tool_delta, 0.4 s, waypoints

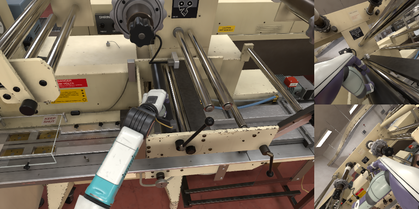R 303 151 255, -92 10 37, 38 10 92, 93, tips 15 -10 122, 21 103 119, 4 105 123, -13 105 119, -28 101 98. L 42 551 583, 29 83 47, -9 51 -86, 29, tips 15 -27 121, 21 -70 123, 4 -71 123, -13 -71 119, -27 -73 108. Camera 1805, 2 68 73, 100 -2 0

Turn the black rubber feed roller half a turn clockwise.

R500502500500500500500 L522499519500500500501t504502502i500500500m499500500r500501500l500500500
